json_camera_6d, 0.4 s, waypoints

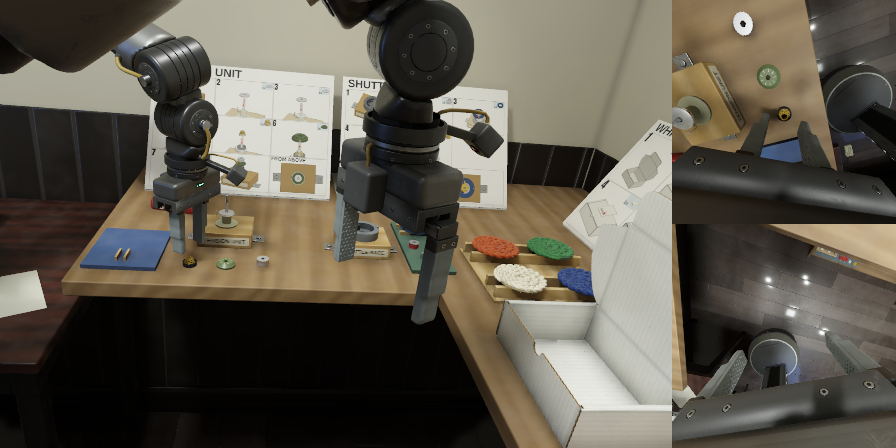R 43 49 493, -10 90 41, 56 39 -73, 110. L -248 27 881, -10 90 42, -43 34 -84, 40. Camera 462, 10 -90 -41
{"right": {"position": [0.043, 0.049, 0.493], "rotation": [0.821, -0.161, 0.547, 0.562, 0.394, -0.727], "gripper": 0.110}, "left": {"position": [-0.248, 0.027, 0.881], "rotation": [0.898, 0.261, -0.355, -0.429, 0.340, -0.837], "gripper": 0.040}}

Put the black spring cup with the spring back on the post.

{"right": {"position": [0.043, 0.049, 0.494], "rotation": [0.822, -0.161, 0.547, 0.561, 0.394, -0.728], "gripper": 0.110}, "left": {"position": [-0.251, 0.058, 0.896], "rotation": [0.898, 0.260, -0.355, -0.429, 0.340, -0.837], "gripper": 0.040}}
